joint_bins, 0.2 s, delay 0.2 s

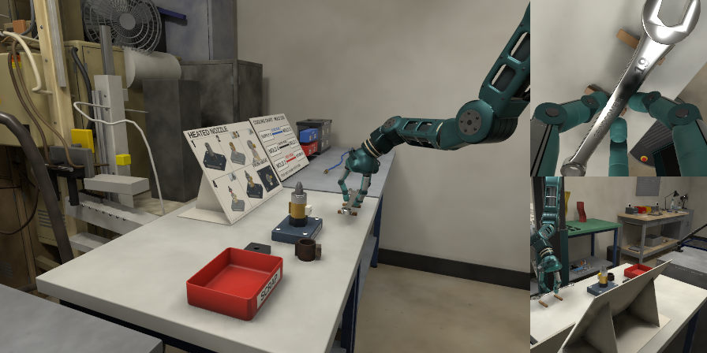R joints 25 21 68 40 -56 118, 556 -148 51, 16 1 -99, -91 -38 -15, 25, tips 0 -22 156, 18 10 155, -17 10 156. Torso joints 845. Base. Camera 46 781 369, 68 -70 -24, -72 -70 0

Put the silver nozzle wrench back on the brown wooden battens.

128 138 103 131 139 121 16 128 128 128 128 128 128 128 128 128 128 128 128 128
